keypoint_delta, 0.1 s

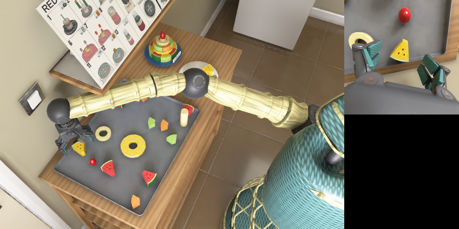R -362 1120 589, 1 100 0, -84 1 -54, 98. Camera 2036, 1 84 54, 100 -1 0

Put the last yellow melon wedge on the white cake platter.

R501505500472501482527500519
